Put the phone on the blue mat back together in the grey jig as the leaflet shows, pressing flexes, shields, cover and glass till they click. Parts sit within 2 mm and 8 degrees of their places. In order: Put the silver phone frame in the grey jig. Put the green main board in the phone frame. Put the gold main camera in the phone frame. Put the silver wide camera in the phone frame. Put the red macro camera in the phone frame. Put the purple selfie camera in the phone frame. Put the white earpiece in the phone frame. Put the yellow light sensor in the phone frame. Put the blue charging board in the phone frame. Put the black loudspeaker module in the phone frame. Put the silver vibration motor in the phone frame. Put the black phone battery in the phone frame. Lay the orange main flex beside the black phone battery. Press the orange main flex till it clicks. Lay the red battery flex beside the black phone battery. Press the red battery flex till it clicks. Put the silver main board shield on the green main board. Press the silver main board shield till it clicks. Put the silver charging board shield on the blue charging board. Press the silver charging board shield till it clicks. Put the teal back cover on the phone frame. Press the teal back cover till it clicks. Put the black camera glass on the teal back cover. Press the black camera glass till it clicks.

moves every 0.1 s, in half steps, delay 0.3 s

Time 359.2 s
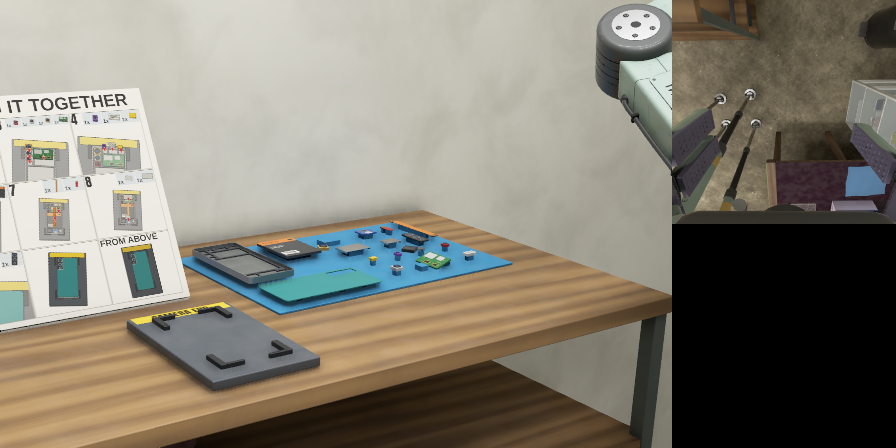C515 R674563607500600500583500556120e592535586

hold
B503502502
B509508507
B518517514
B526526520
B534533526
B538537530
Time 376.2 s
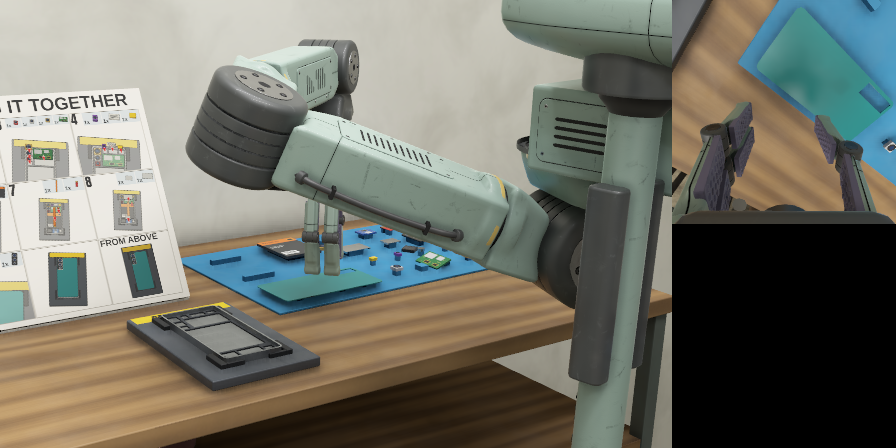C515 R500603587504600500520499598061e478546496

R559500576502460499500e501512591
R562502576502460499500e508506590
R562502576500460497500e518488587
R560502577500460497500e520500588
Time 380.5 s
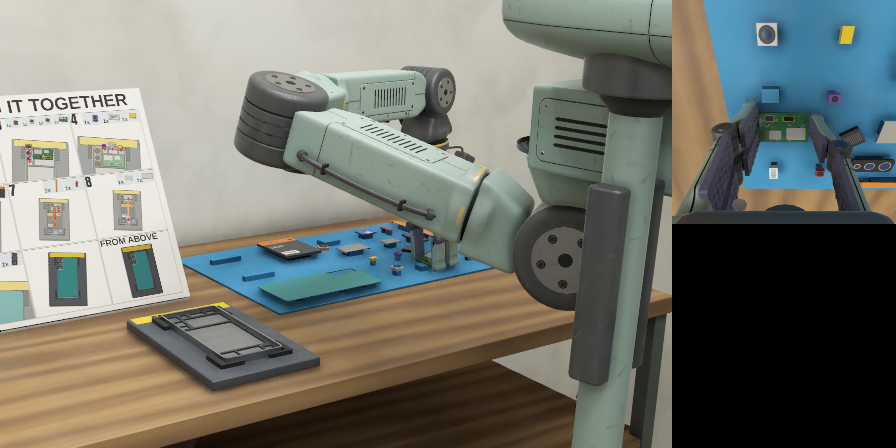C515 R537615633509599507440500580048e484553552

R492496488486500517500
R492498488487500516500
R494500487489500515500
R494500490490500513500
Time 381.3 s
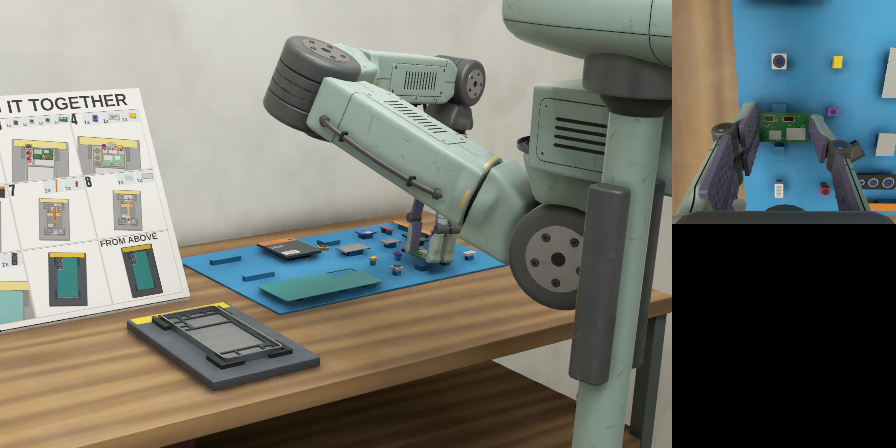C515 R534612629487599490440500580048e492544560

R494510490
R494510492
R497508497
R500506500
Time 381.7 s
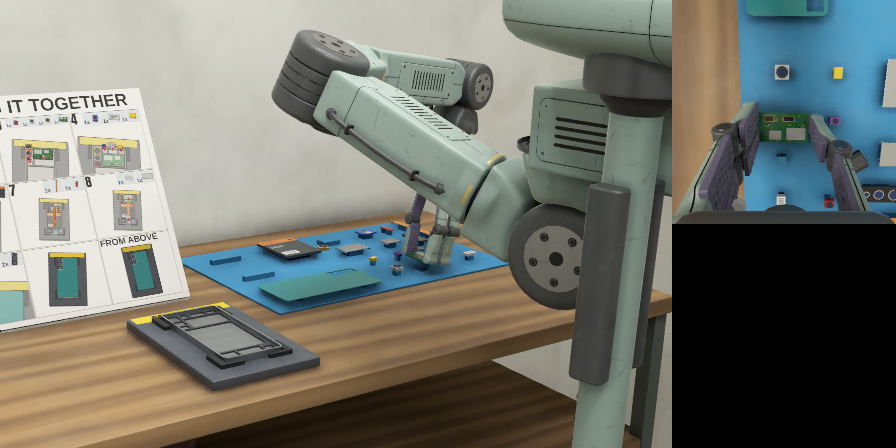C515 R533612627481597485440500580048e494543562

hold
hold
hold
hold
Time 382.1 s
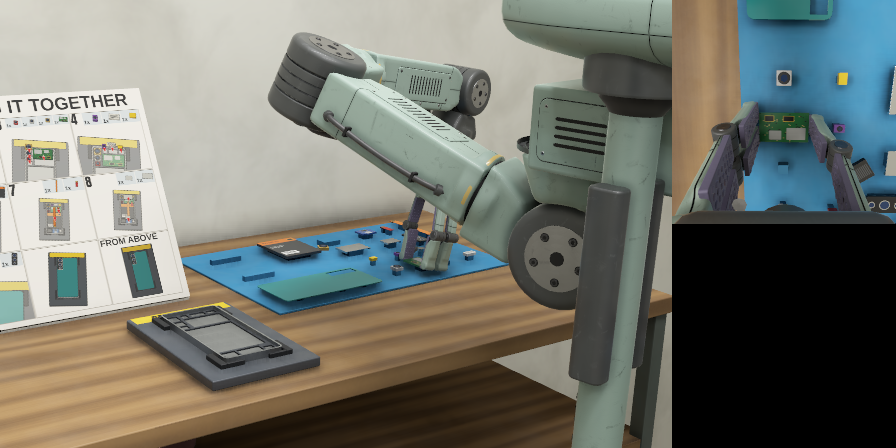C515 R533614626481597485440500580048e493544561

R500500500500500500510
R500500500500500500509
hold
hold
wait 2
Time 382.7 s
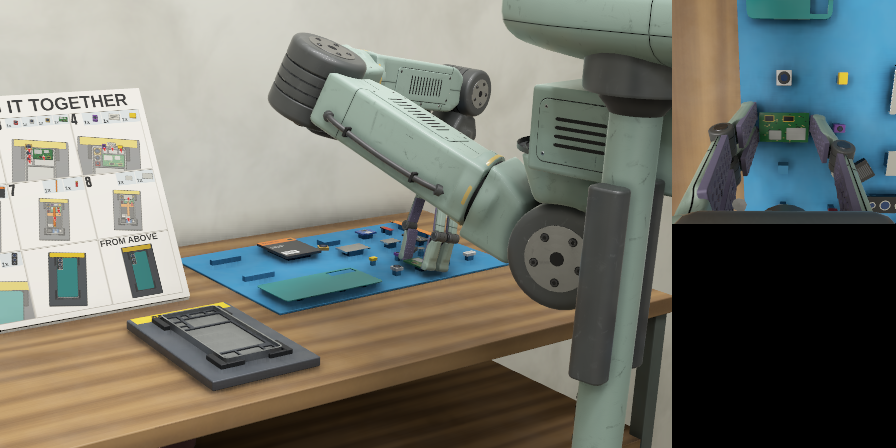C515 R533614626481597485440500580055e493544561

R500494500
R500488500
R500482500
R500482500500502500485
R500488500500510500500
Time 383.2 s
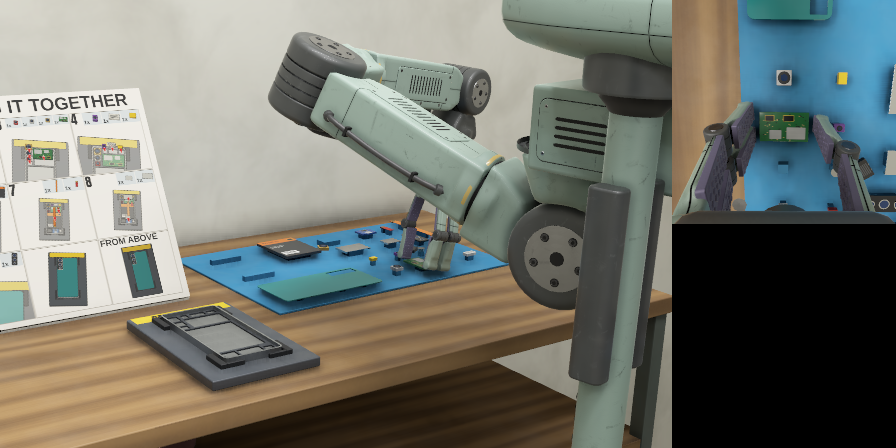C515 R533613626481597485440500580058e493543561

R500494500500520497500
R500498500500530494500
R500500500499534493500
R500500500498538494500
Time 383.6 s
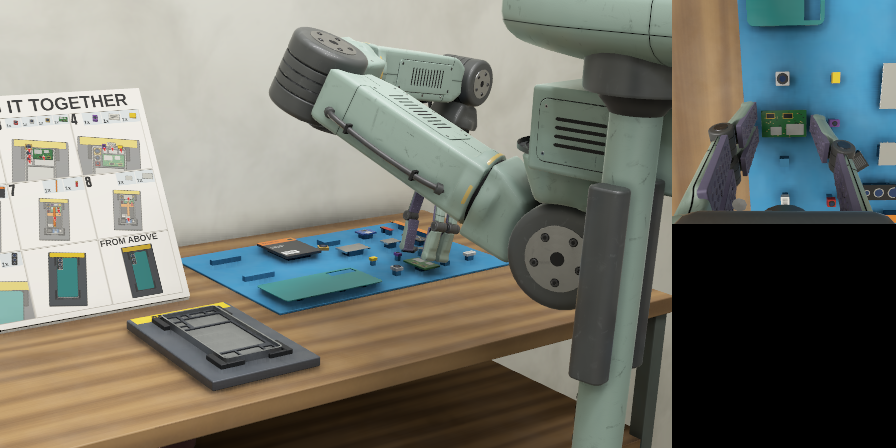C515 R533610626481597486444500583048e493542560

R498500501498540494500
R500500500499538493500
R500500500499538493500
R500498500499538493500
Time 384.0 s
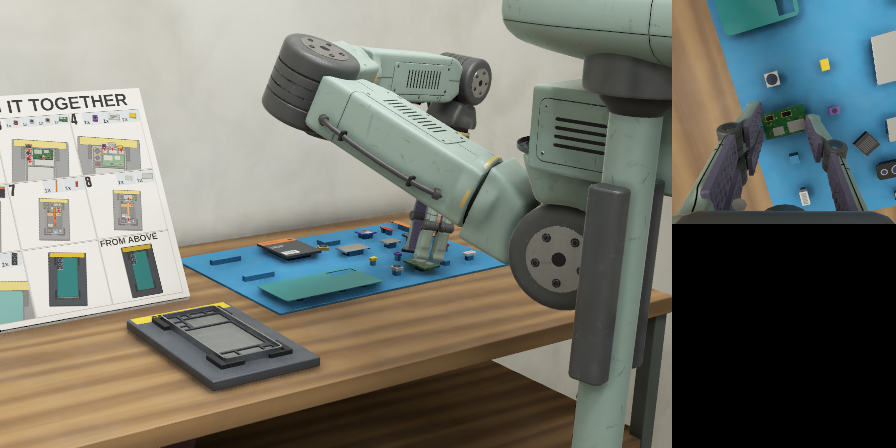C515 R533610626482598490467503594043e491544559

R500498500499538493500
R500500500499538493500
R501500502500538494500
R500500500499540496500
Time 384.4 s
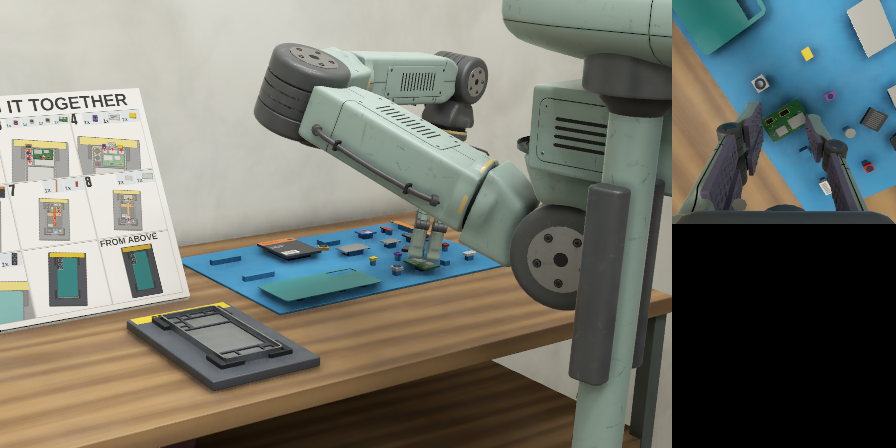C515 R532610626485599494494505600043e489546557

R500498500498538494500
R500498500499538493500
R500500500499538493500
R500500500499538493500
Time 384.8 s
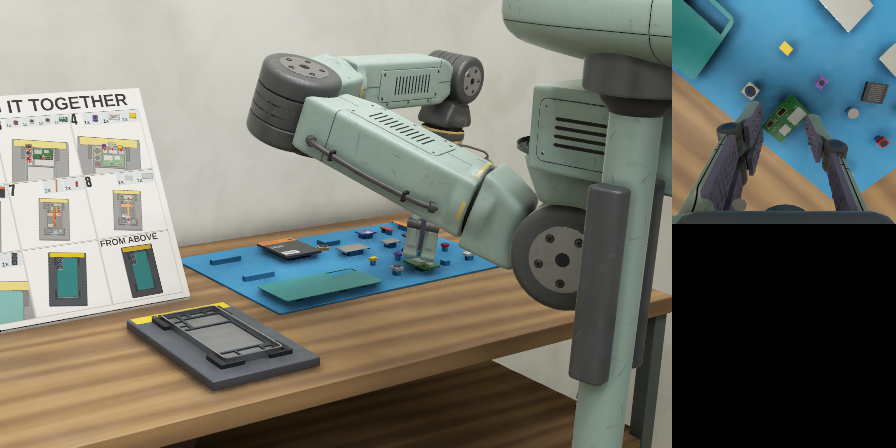C515 R533610626488599498523505597043e487549555

R500500500499538493500
R500498500499538493500
R500500500498538494500
R500500500499534496500
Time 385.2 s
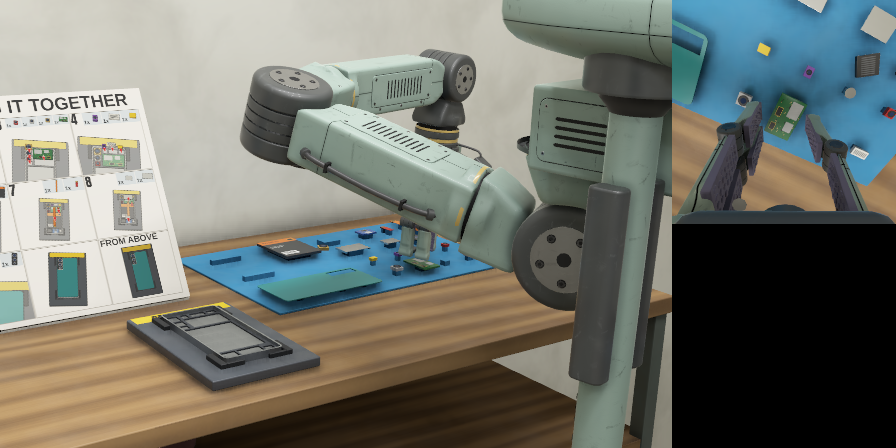C515 R533610626493600500550504587043e485552553

R500500500499530496500
R500500500499526496500
R500502500499520496500
R500502500500514497500
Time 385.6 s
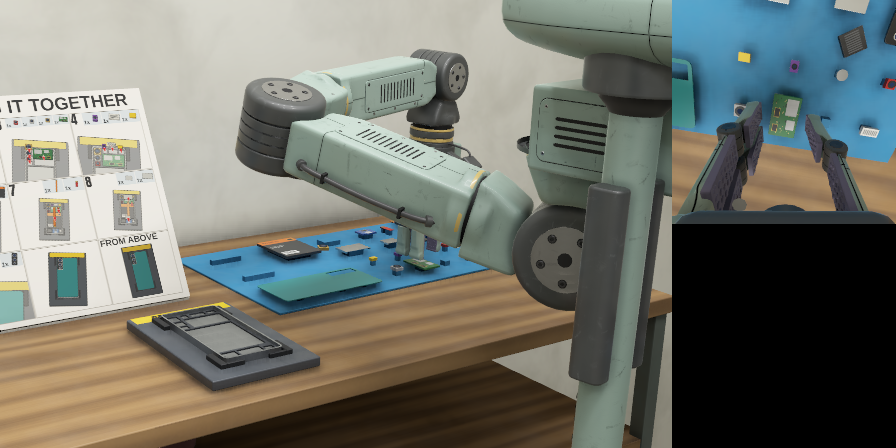C515 R533610626497600500571502571043e483556552

R500500500502510499500
R500500500500506500500
hold
R500500500
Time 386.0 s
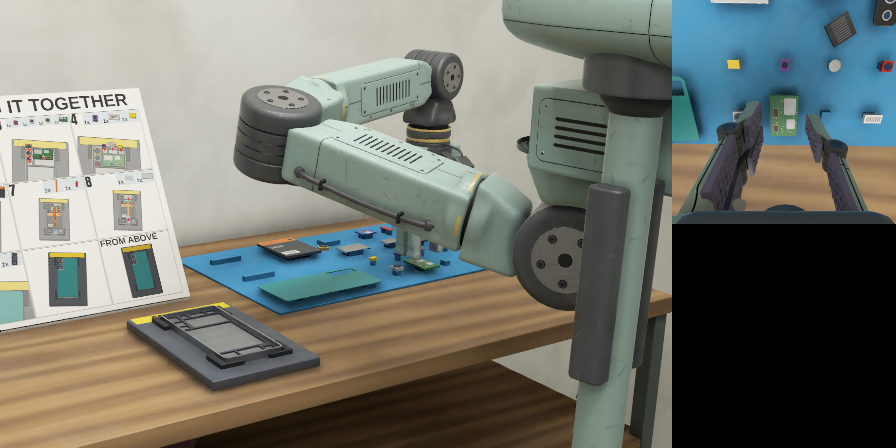C515 R533610626500600500580500560043e482558552

hold
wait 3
R500510500500498500500
R500520500
R500524500500498500500
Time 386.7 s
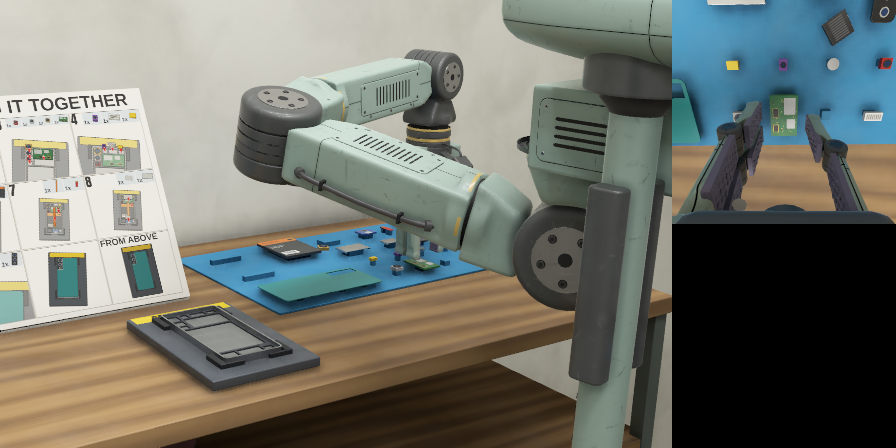C515 R533610626500600500581500559043e482558552

R500518500
R500510500
hold
hold
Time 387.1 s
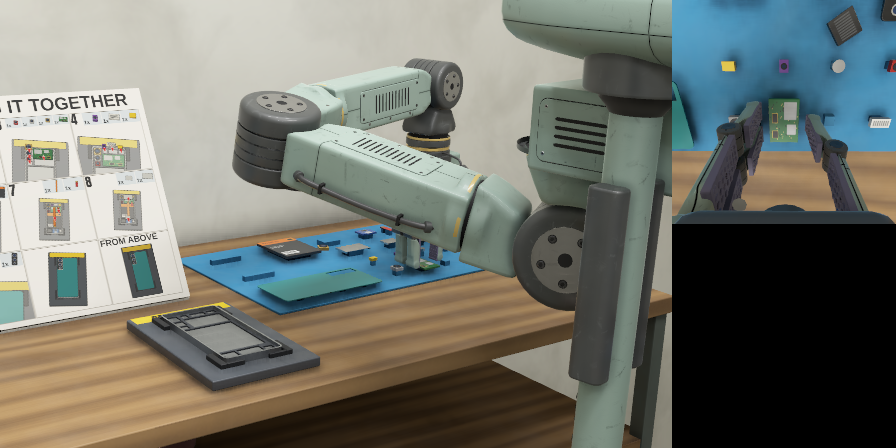C515 R533613626500600500580500560043e482559552

R500500500500500500485
hold
hold
hold
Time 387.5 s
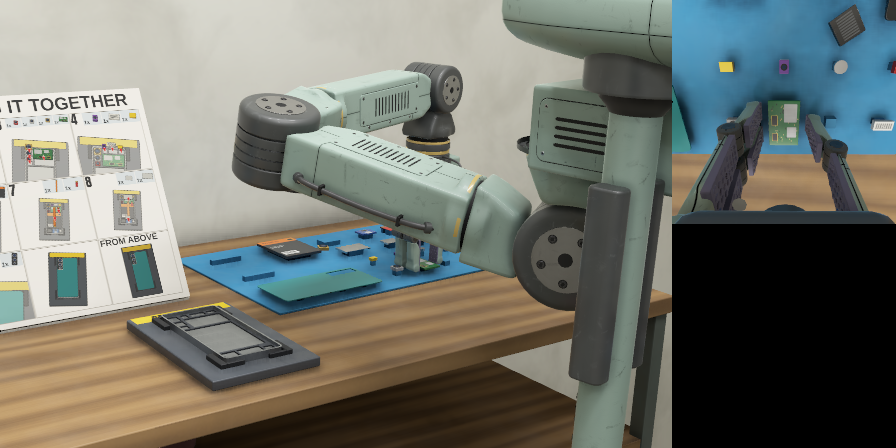C515 R533614626500600500580500560043e482560552

hold
R500500500500500500496
hold
hold
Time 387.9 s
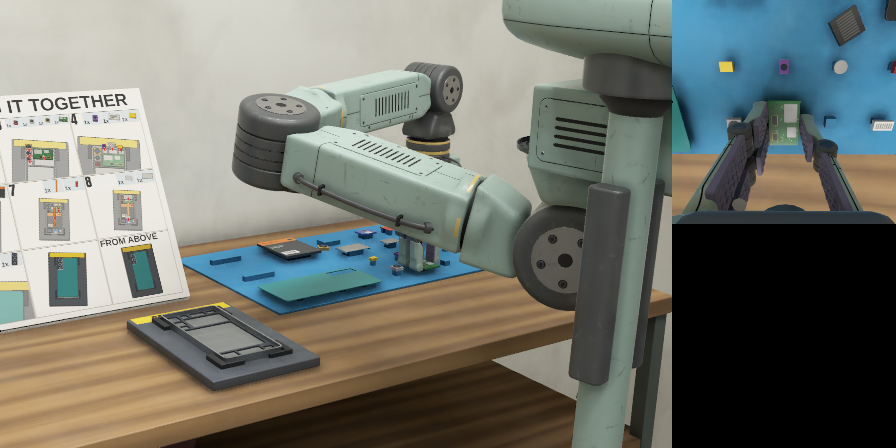C515 R533614626500600500580500560030e482560552

R499486498
R496470495500498500500
R486462486500490500500
R471460472500480500500
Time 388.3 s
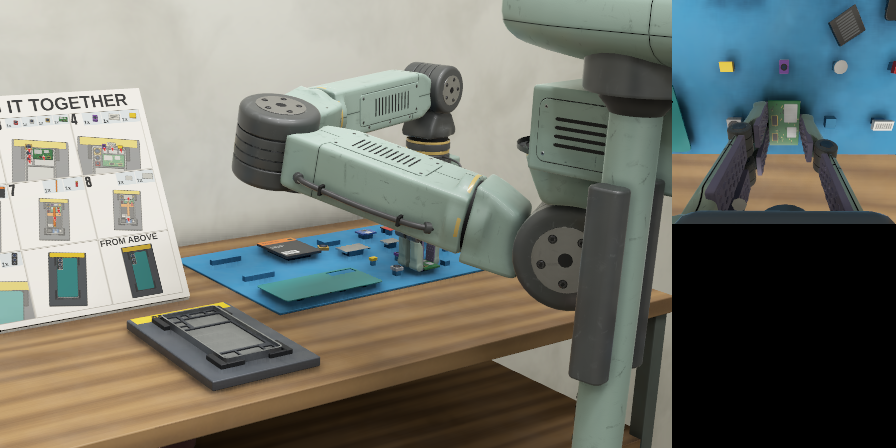C515 R533614626500600500580500560029e482560552

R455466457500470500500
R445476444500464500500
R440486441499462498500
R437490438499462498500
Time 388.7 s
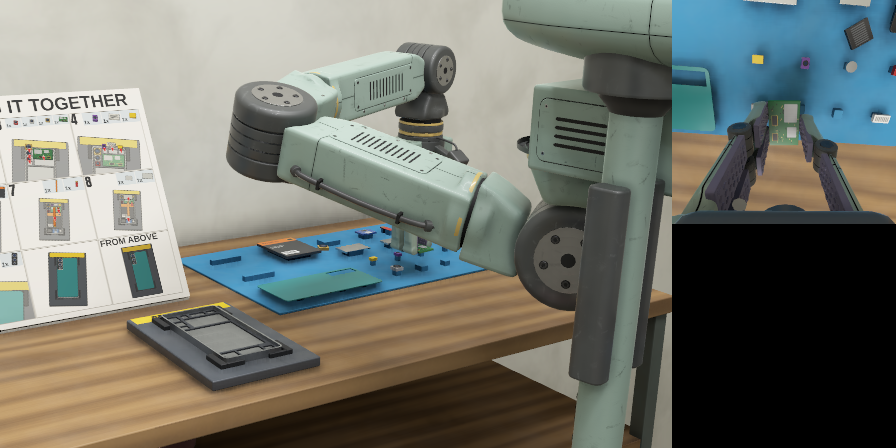C515 R528606622500600500574500568029e481556548

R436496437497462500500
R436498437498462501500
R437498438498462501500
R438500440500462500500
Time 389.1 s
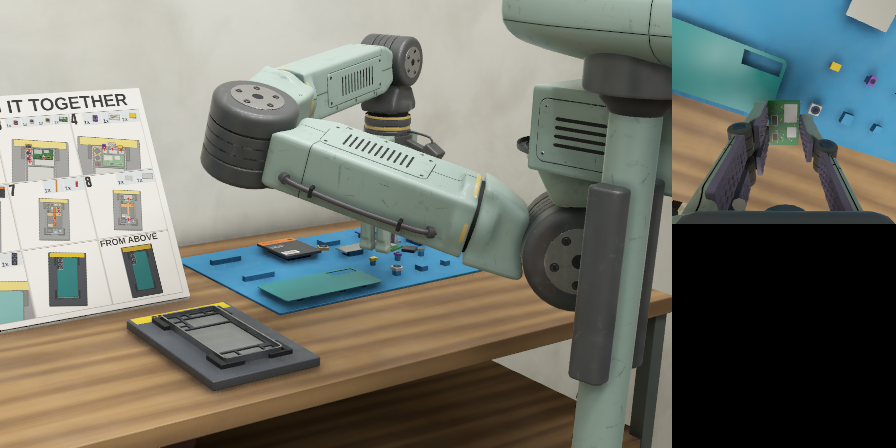C515 R516603609501600500552499585030e476554531

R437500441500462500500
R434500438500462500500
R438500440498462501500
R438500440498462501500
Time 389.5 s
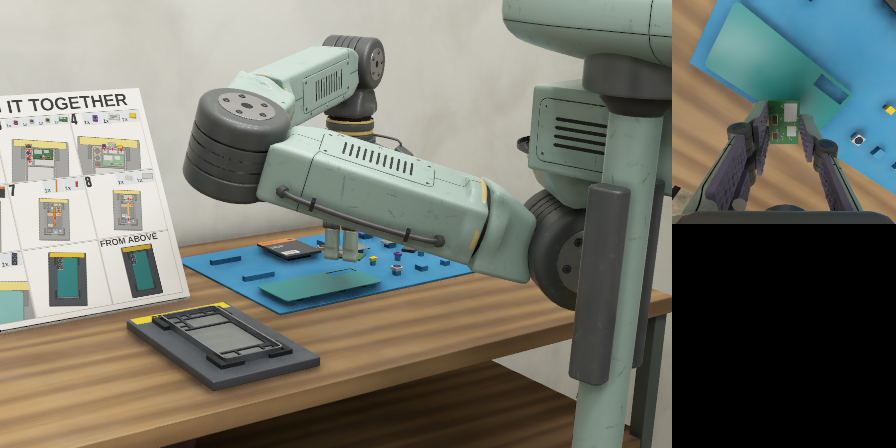C515 R502603596500600500526500597030e474554513

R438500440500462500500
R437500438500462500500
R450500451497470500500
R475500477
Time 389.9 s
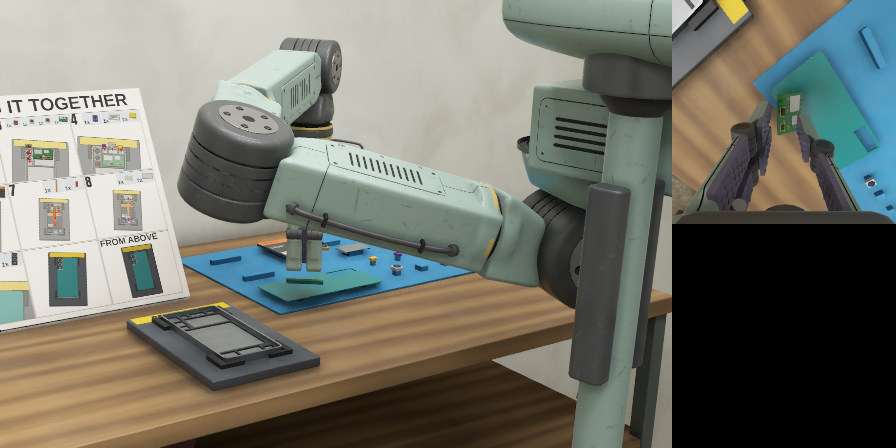C515 R489603583500600500499500600026e475554496

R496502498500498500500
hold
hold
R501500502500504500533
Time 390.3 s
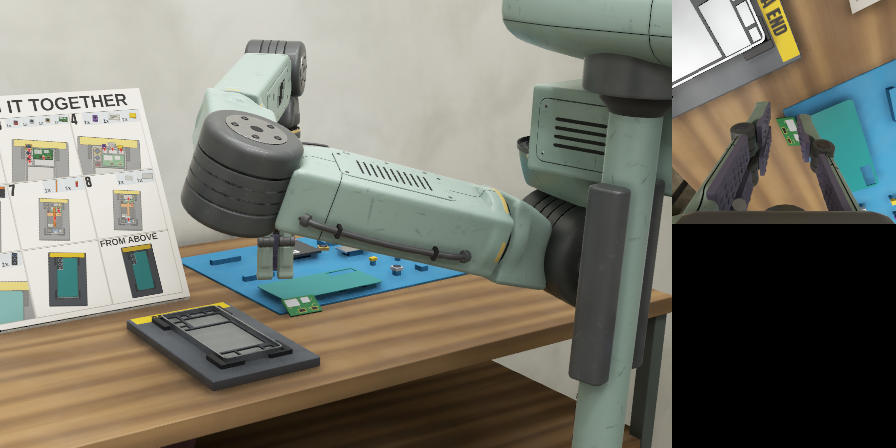C515 R480603575500600500482500598026e478555486

R503502500501510502500
R506504500501518502500
R507504502500524503500
R510506505501530504500
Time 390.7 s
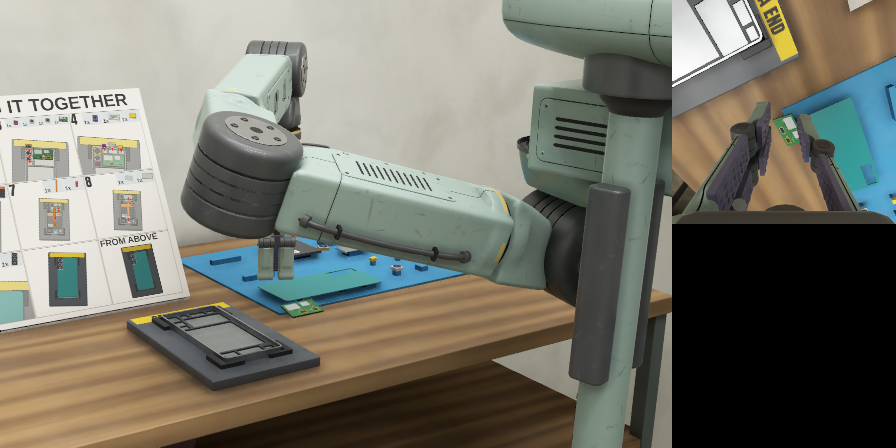C515 R481603575500600500484500599028e478555486

R510506505501534504500
R511506504501538504500
R511506504501538504500
R511508504503536503500
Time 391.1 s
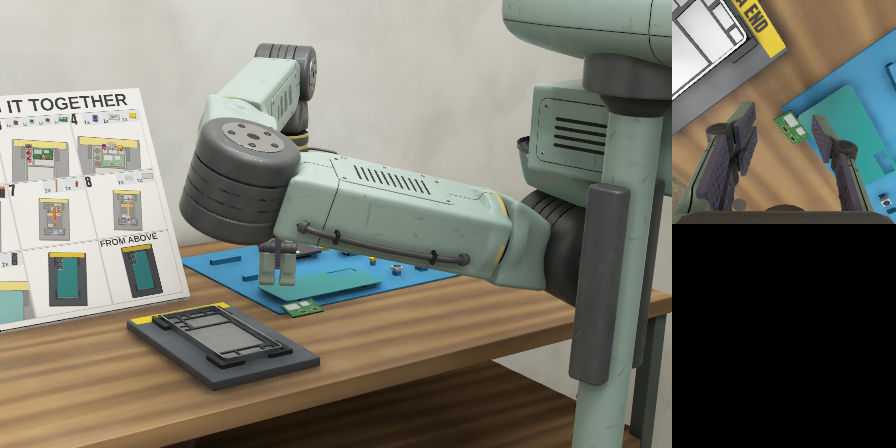C515 R483604576498600501503499600059e477557486

R511508504503536503500
R511506504502536506500
R511506504502536506500
R511508504501536504500
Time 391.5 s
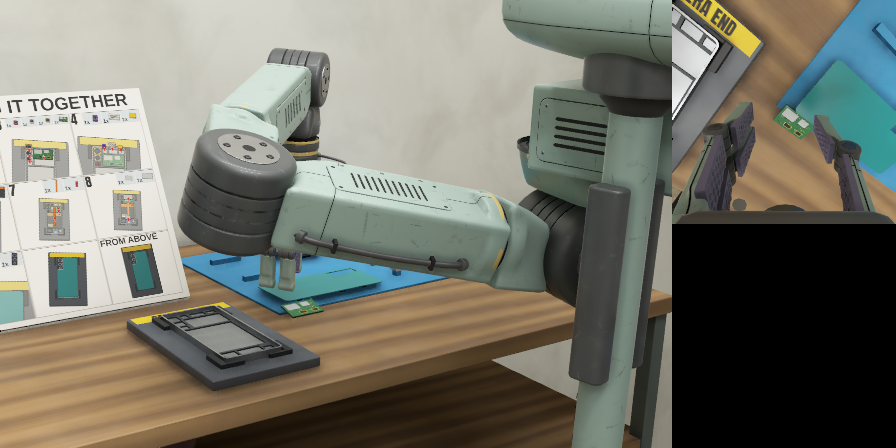C515 R485606577496600504530498595059e476559486

R510508505501538504500
R510508505501536504500
R510506502503534503500
R510508502503532503500
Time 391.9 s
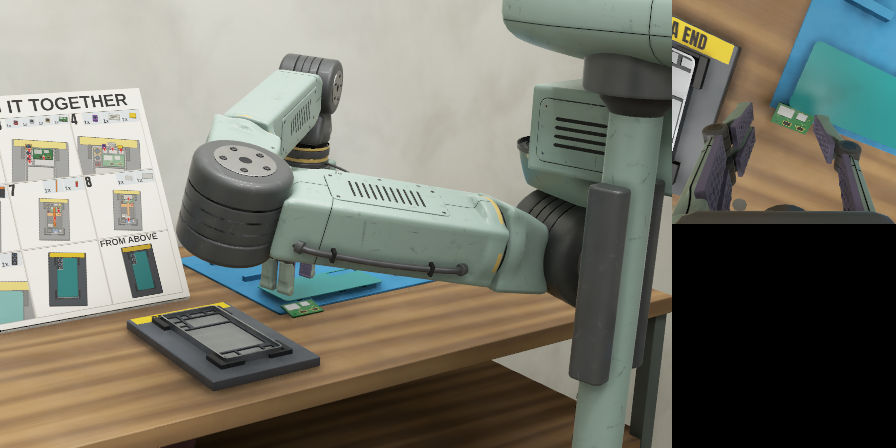C515 R487607577493600506554499584059e476562486

R507506502501528504500
R505506503500524503500
R505506503501518502500
R505512503500510500500
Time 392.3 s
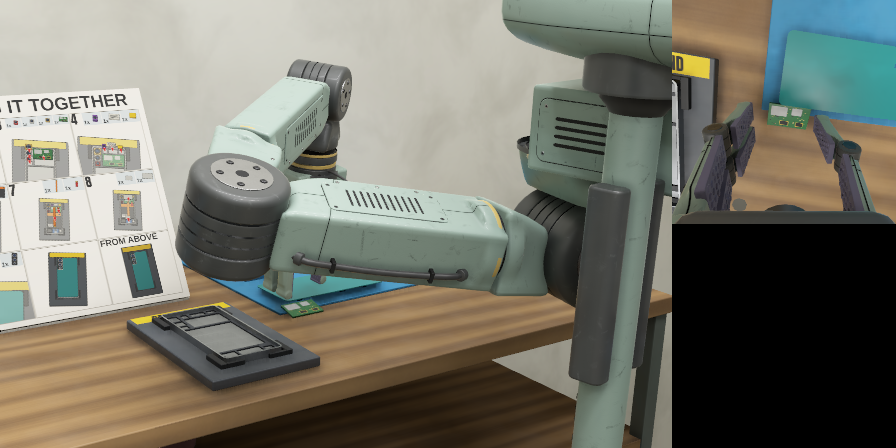C515 R489609578492599509573499568059e476565486

R504514502500504500500
R503510503
hold
R500500500
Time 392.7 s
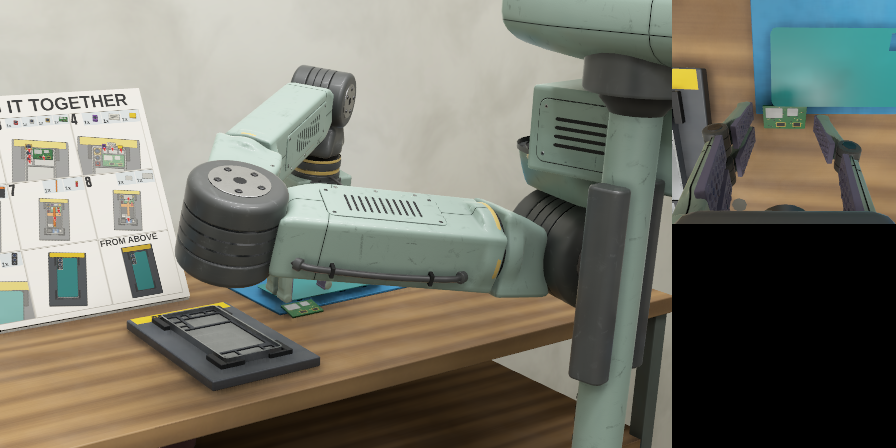C515 R490611579492599510580500560059e475567486

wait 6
R497500500
hold
hold
hold
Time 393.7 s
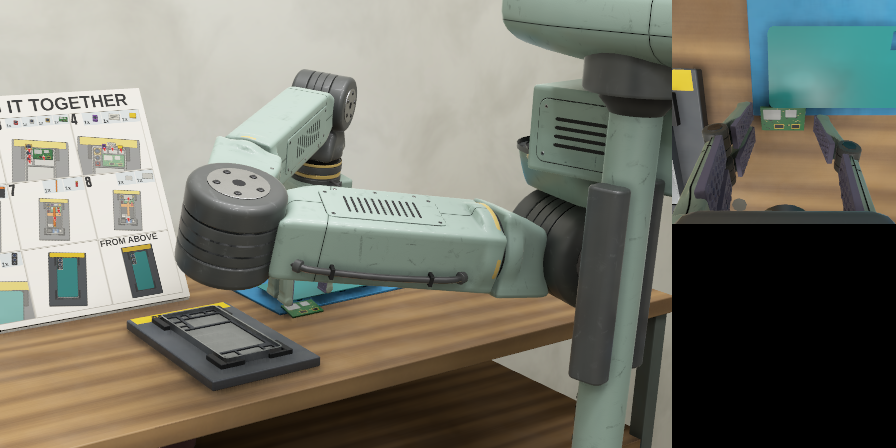C515 R490611579492599511580500560059e475567486

R500512500
R498522501500502500500
R498524501
R498518501
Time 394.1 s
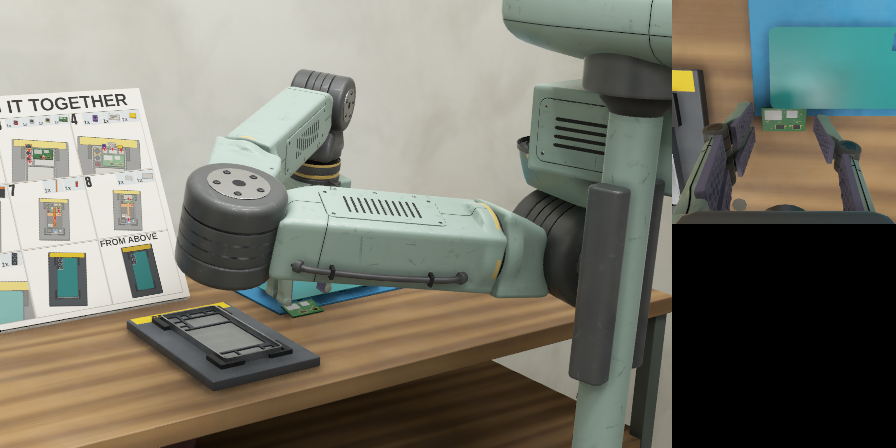C515 R490612579492599511580500560059e475567486

R498510501
hold
R500500500500500500497
R500500500500500500487
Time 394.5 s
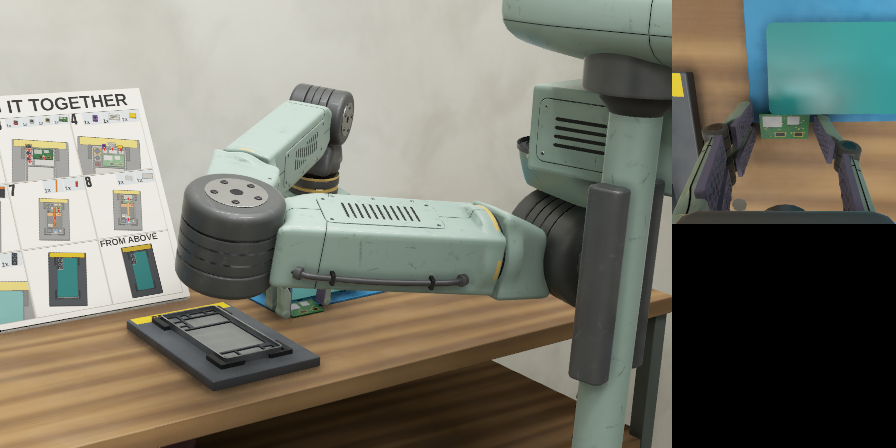C515 R490616579492599511581500559059e475570486

hold
hold
hold
hold
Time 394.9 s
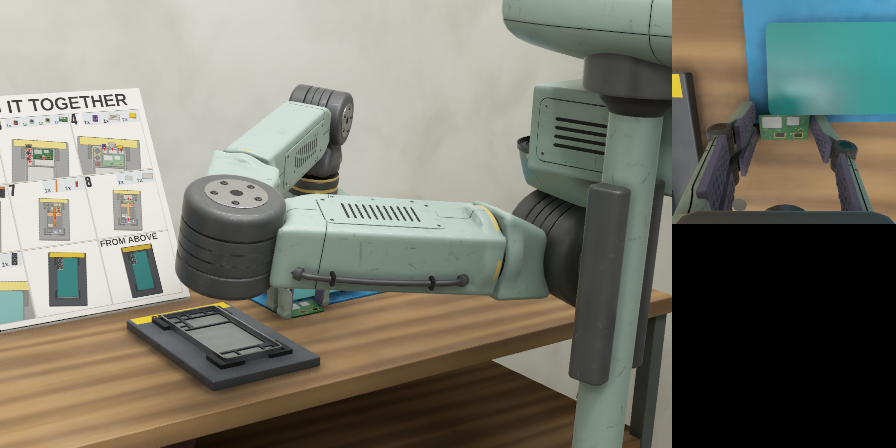C515 R490616579493599511581500559051e475570486

R500502500498500501496
hold
hold
R502492496
R504478492
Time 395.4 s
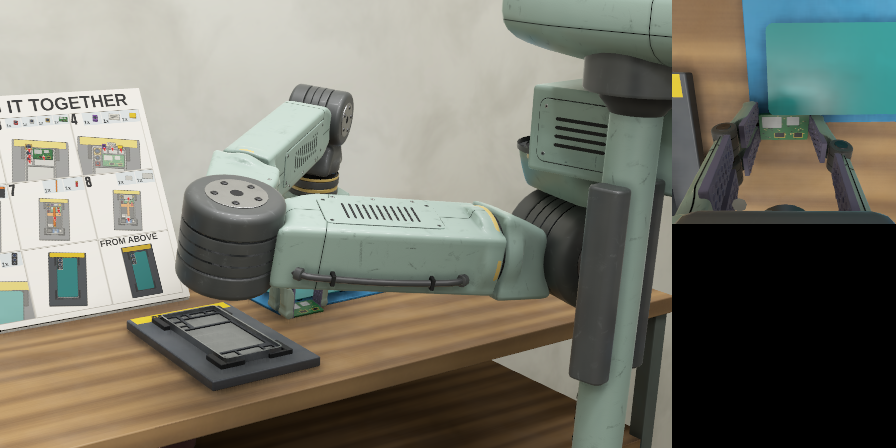C515 R490616579493599511581500559048e475570486

R499458490499500498500
R488446486495500497500
R458454470491500492500e513460481
R433474452489502491500e522458461
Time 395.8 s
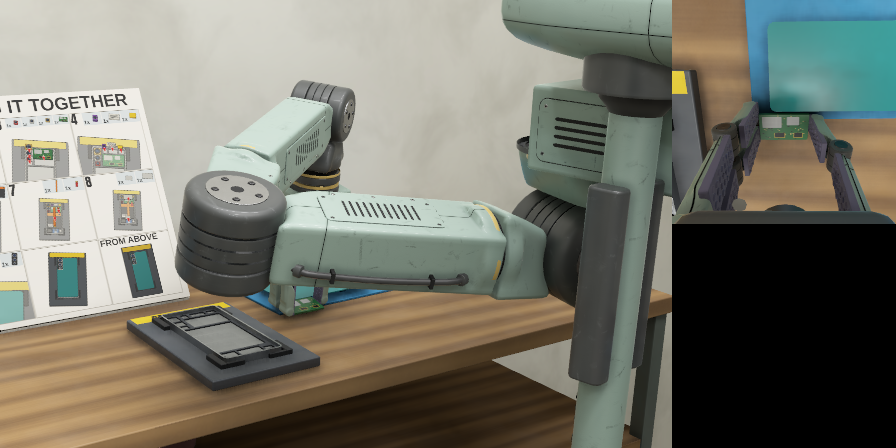C515 R490614578492599510581500559048e475569485

R418488444489502493500
R417496442489502493500
R426504450489502493500e511498475
R436510455490500495500e514474480
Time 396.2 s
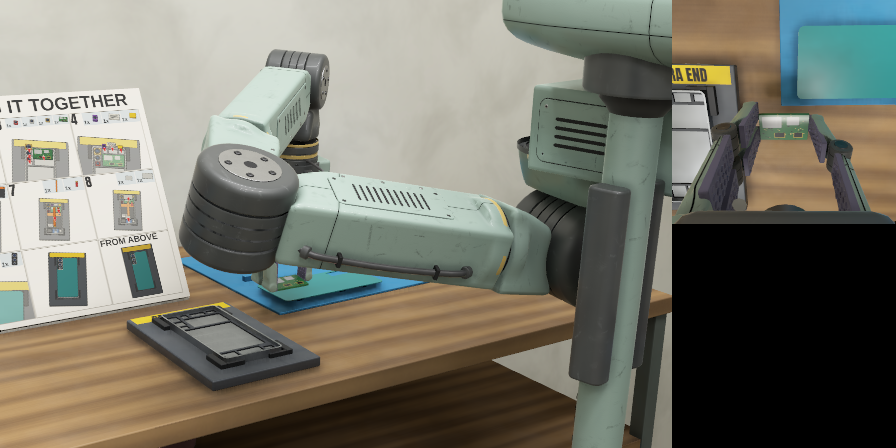C515 R482605572497600505581500558048e478561481

R448514463492500496500e511476488
R460518471493502498500e505496490
R477522485e500506497
R489522493e500508494
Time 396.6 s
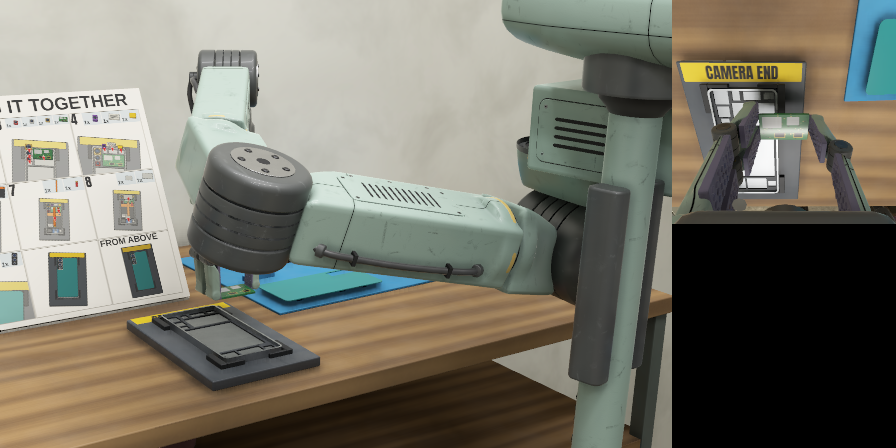C515 R466605561502600498582499558048e481559475

R497512500
R500504500
hold
hold
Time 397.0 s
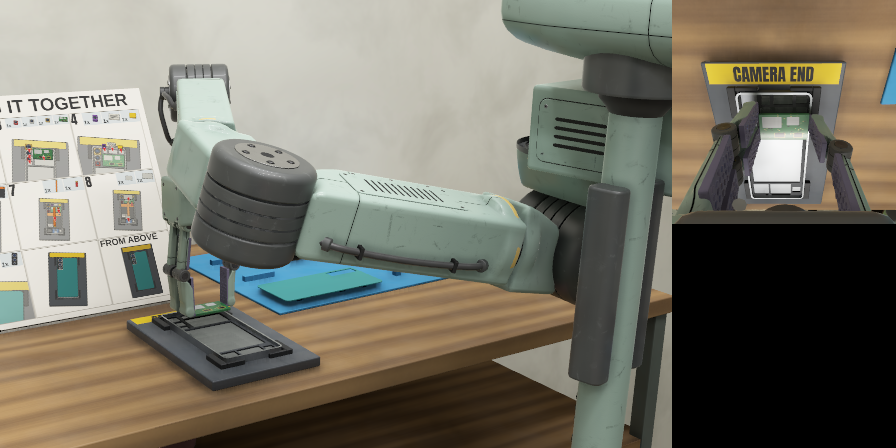C515 R461609557503600495582500557048e481559474

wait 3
R500502500
hold
R500502500
R500502500499500498500
hold
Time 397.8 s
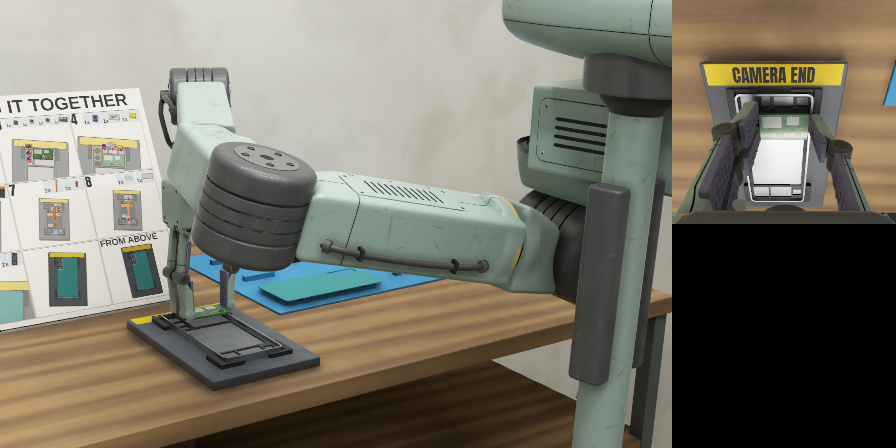C515 R461610557503600495582500557048e481559474

R500502500
hold
hold
hold
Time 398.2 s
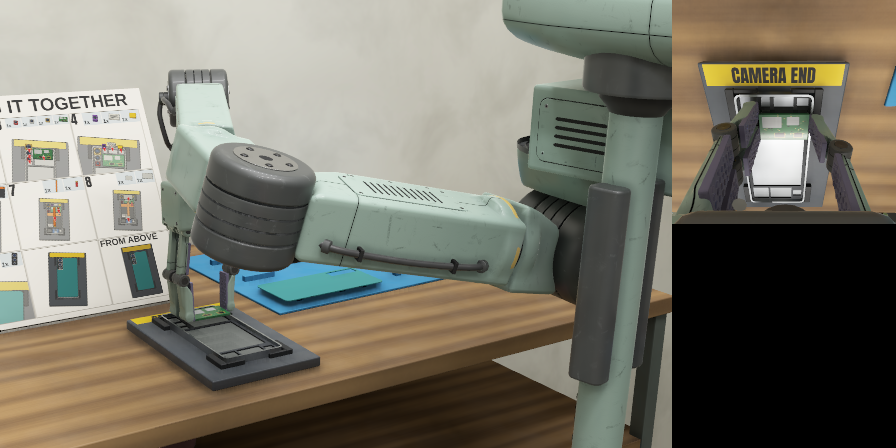C515 R461611557504600494582500557048e481560474

hold
hold
R500500500500500500510
R500500500500500500505
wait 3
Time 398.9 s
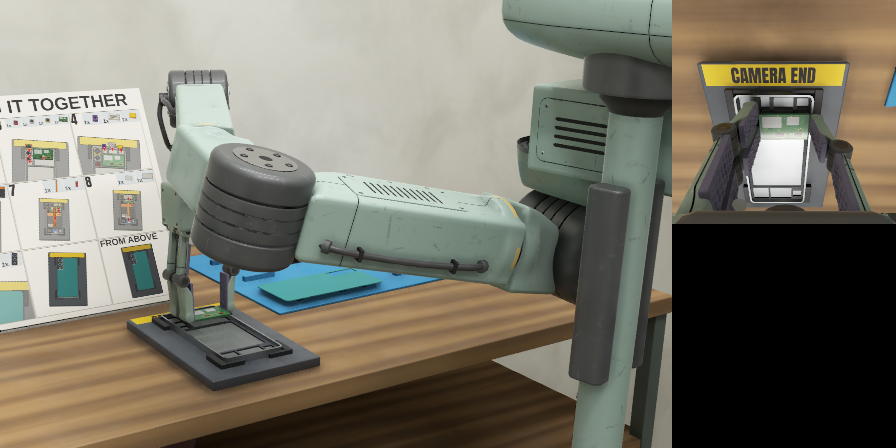C515 R461611557504600494582500557051e481560474

hold
R501488502
R504474507
R512468529500504500500
R521472556501508502468
R530478582501510502500
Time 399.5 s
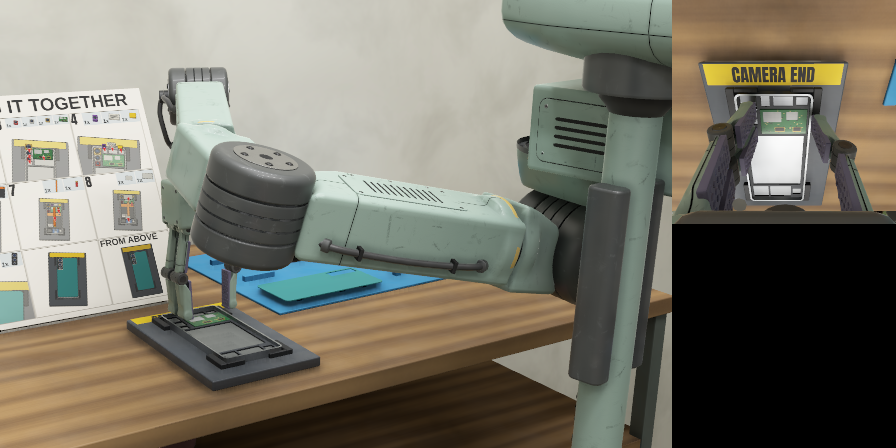C515 R461609557504600494582500557054e481559474

R535486594501510502500
R539494601503512500500
R539498598503514500500
R539498598503514500500
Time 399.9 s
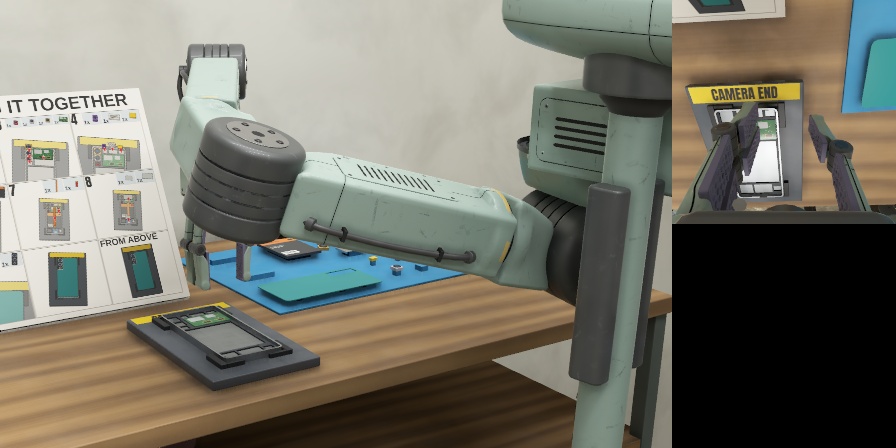C515 R466604570503600495585500552046e478556483

R540498603503512500500
R537500600503512500500
R539502598504514502500
R539500598504514502500
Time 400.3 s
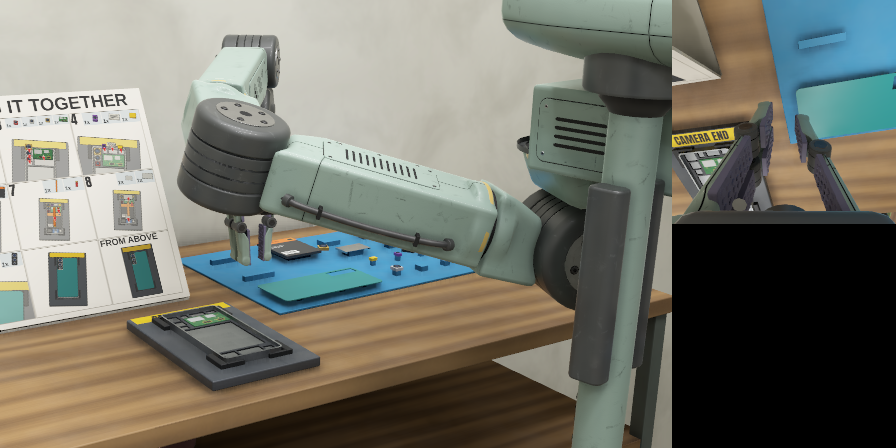C515 R474603592502600495590500544022e474554502

R539500601504512502500
R539500601503512500500
R539502598503512500500
R537504597504512502500
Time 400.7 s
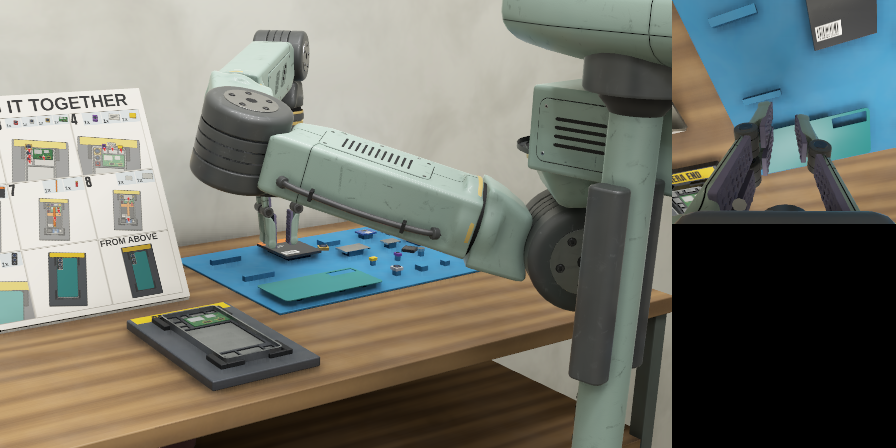C515 R482603613501600497594500535022e474554523

R536510595504512502500
R533514588504512502500
R528518576503510500500
R521522558503508500500
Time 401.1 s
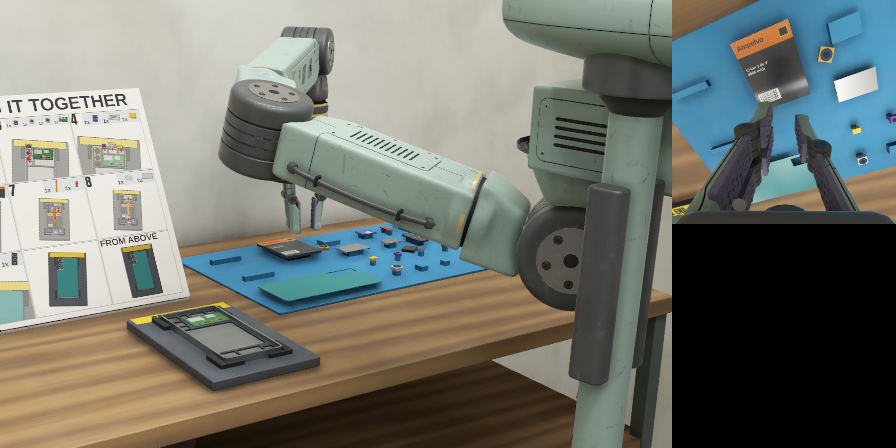C515 R490603634501600498596500527022e479555543

R515528542503506500500
R508528522501504502500
R502524509501502502500
R498512501
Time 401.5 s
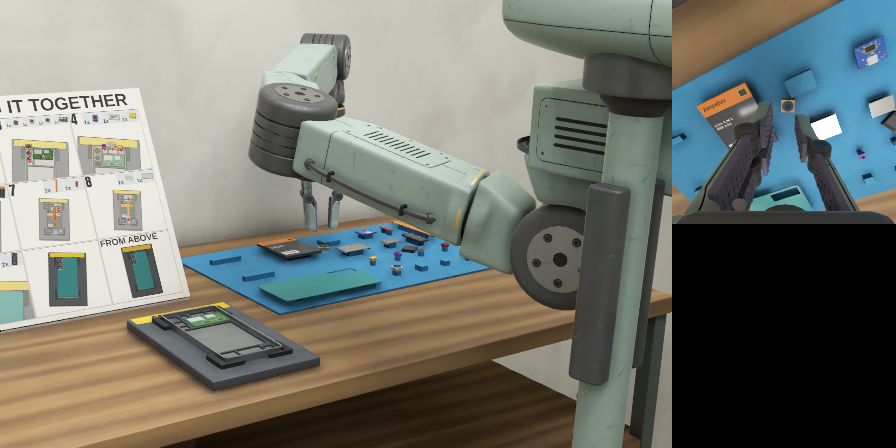C515 R496608649501600499598499520022e486558559

R500504500
hold
hold
hold
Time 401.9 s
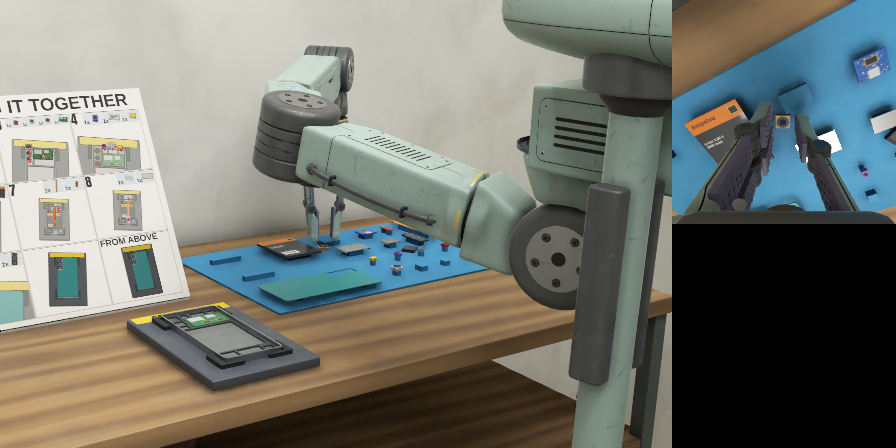C515 R496612651500600500598500519022e487560561

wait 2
R499500498
R500502497
R500502497500502500500
R500502500
hold
